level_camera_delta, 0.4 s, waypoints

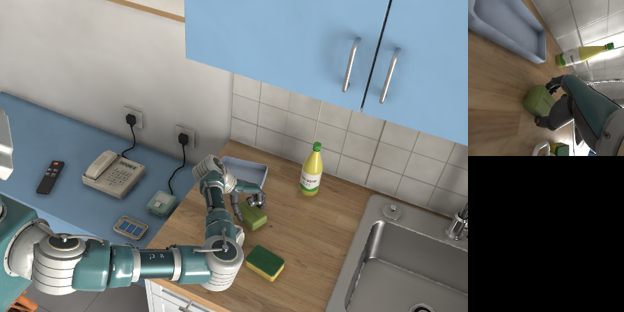R 95 1156 988, 27 90 -33, 77 0 64, 54, tips 16 12 124, 24 81 125, 6 81 125, -10 40 63, -21 39 57. Camera 2096, 3 68 73, 100 -4 0

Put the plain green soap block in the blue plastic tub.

R493459544500480499485t504547484i498473494m500476493r500500496l501501498
